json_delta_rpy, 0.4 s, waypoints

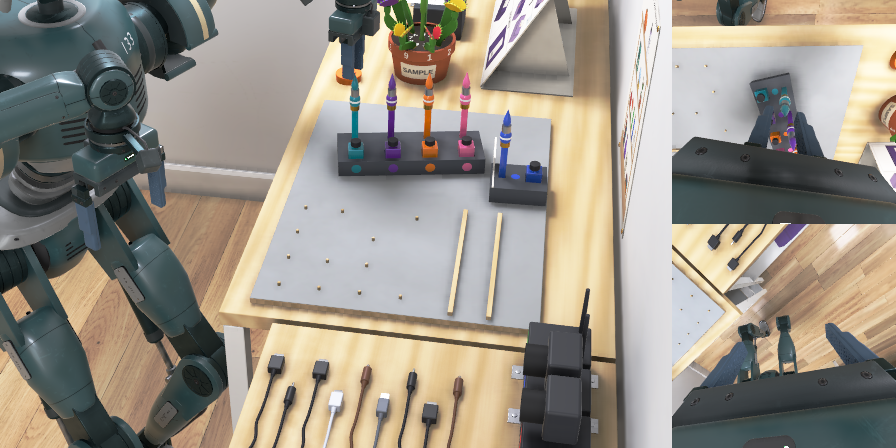R 368 -195 1089, 0 0 -100, 0 -100 0, 110. L 260 461 996, -1 0 -100, -22 97 0, 31. Base. Camera 1330 -985 1967, -49 64 -59, 80 60 -1

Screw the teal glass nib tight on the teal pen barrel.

{"right": {"position": {"x": -0.1, "y": 0.0, "z": 0.0}}, "left": {"position": {"x": -48.1, "y": -51.1, "z": 49.2}, "rotation": {"roll": 0.0, "pitch": 0.1, "yaw": 0.0}, "grip": 0.55}, "base": {"forward": -0.3, "left": 0.1, "turn_left": 0.0}}
